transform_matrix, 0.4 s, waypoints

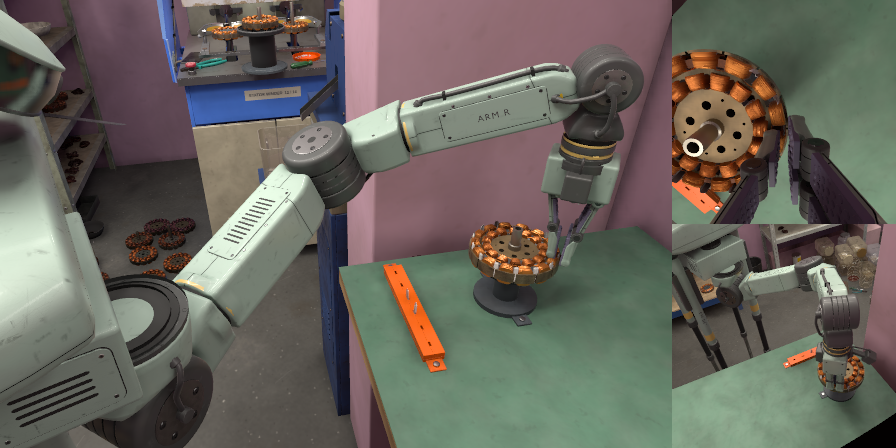R 807 -67 124, 0 0 -100, 51 -86 0, 7. Camera 226 -415 557, 43 73 -54, 85 -52 -3
matrix: 0.858 0.514 0.001 0.807 0.514 -0.858 0.000 -0.067 0.001 0.000 -1.000 0.124; gripper: 0.007

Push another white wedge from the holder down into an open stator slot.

matrix: 0.858 0.514 -0.004 0.807 0.514 -0.858 -0.002 -0.067 -0.004 -0.001 -1.000 0.127; gripper: 0.012
